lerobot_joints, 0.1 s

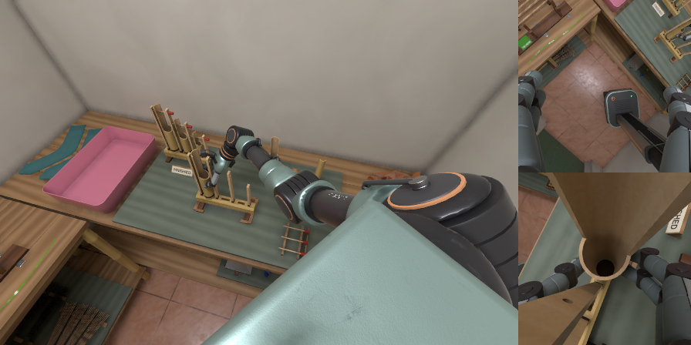R joints 35 10 47 44 -72 13, 649 -212 171, 27 52 -81, 88 -47 -1, 36, tips 0 -28 145, 12 27 147, -12 25 147. L joints 35 113 113 -54 87 -74, 387 399 720, 39 -19 -90, -16 -98 14, 126, tips 0 75 145, 12 -74 147, -12 -74 147. Torso joints 902. Base. Head -38 52. Camera 113 -45 877, 49 -38 -78, -61 -79 0
{"right_j1.pos": 35.3, "right_j2.pos": 10.1, "right_j3.pos": 46.8, "right_j4.pos": 44.0, "right_j5.pos": -71.9, "right_j6.pos": 13.4, "right_grip.pos": 29, "right_thumb_x.pos": 0.0, "right_thumb_y.pos": -27.9, "right_thumb_z.pos": 145.2, "right_index_x.pos": 11.5, "right_index_y.pos": 26.5, "right_index_z.pos": 147.2, "right_middle_x.pos": -11.5, "right_middle_y.pos": 24.7, "right_middle_z.pos": 146.9, "left_j1.pos": 34.7, "left_j2.pos": 113.3, "left_j3.pos": 113.5, "left_j4.pos": -54.1, "left_j5.pos": 87.3, "left_j6.pos": -74.0, "left_grip.pos": 100, "left_thumb_x.pos": 0.0, "left_thumb_y.pos": 75.1, "left_thumb_z.pos": 145.4, "left_index_x.pos": 11.5, "left_index_y.pos": -74.1, "left_index_z.pos": 146.5, "left_middle_x.pos": -11.5, "left_middle_y.pos": -74.1, "left_middle_z.pos": 146.5, "t1.pos": 901.9, "forward.pos": 0.0, "left.pos": 0.0, "turn_left.pos": 0.0, "pan.pos": -37.8, "tilt.pos": 51.6}

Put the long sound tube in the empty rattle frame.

{"right_j1.pos": 35.2, "right_j2.pos": 10.1, "right_j3.pos": 46.8, "right_j4.pos": 43.9, "right_j5.pos": -71.9, "right_j6.pos": 13.5, "right_grip.pos": 34, "right_thumb_x.pos": 0.0, "right_thumb_y.pos": -31.4, "right_thumb_z.pos": 145.2, "right_index_x.pos": 11.5, "right_index_y.pos": 31.1, "right_index_z.pos": 147.1, "right_middle_x.pos": -11.5, "right_middle_y.pos": 29.2, "right_middle_z.pos": 146.9, "left_j1.pos": 34.8, "left_j2.pos": 113.2, "left_j3.pos": 113.5, "left_j4.pos": -54.1, "left_j5.pos": 87.4, "left_j6.pos": -74.0, "left_grip.pos": 100, "left_thumb_x.pos": 0.0, "left_thumb_y.pos": 75.2, "left_thumb_z.pos": 145.4, "left_index_x.pos": 11.5, "left_index_y.pos": -74.1, "left_index_z.pos": 146.5, "left_middle_x.pos": -11.5, "left_middle_y.pos": -74.1, "left_middle_z.pos": 146.5, "t1.pos": 901.9, "forward.pos": -0.2, "left.pos": -0.1, "turn_left.pos": 0.0, "pan.pos": -37.8, "tilt.pos": 51.6}
